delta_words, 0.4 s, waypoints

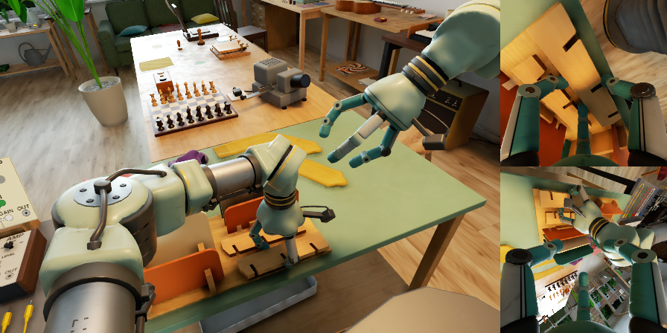R 134 304 427, -67 74 0, -74 -67 0, 69, tips 0 -43 146, 37 21 147, -37 21 147. L 25 538 396, 0 100 0, 34 0 -94, 52, tips 0 37 147, 28 -18 146, -28 -18 146. Base. Camera 574, -5 61 79, 100 8 0

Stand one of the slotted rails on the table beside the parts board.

R left 5 down 7 near 1 open 1t500500499i500500500m500500500 L right 7 up 45 near 2 tipnear 4 ccw 8 tipright 5 close 15t500490497i499508498m501507498
